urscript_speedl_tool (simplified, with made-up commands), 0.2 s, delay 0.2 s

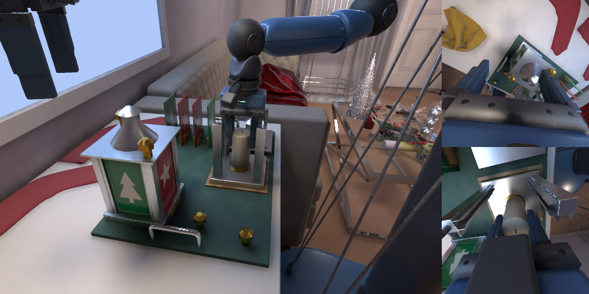R 48 295 523, 0 100 0, 98 0 -20, 44. L -210 82 318, -4 100 2, -23 -3 97, 94. Base. Camera 1179, 0 51 86, 100 0 0

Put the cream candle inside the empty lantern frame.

right: speedl(in_tool([0.000, 0.000, 0.000, 0.00, 0.00, 0.00]), a=5)
right: rq_move(97)
left: speedl(in_tool([0.000, 0.000, 0.000, 0.00, 0.00, 0.00]), a=5)
left: rq_move(0)
set_base([0.000, 0.000, 0.00])
